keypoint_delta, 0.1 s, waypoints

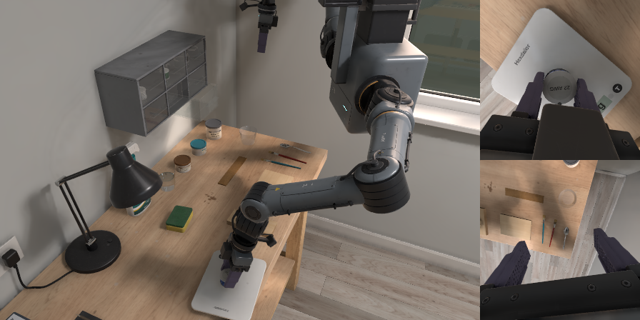R 84 554 1522, -11 99 -10, 5 11 99, 94. L -30 925 735, -30 95 -6, -19 0 98, 46. Base. Camera 1872, 0 58 81, 100 0 0

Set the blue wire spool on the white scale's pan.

R500500500 L501519498502501490499501510 B500500500
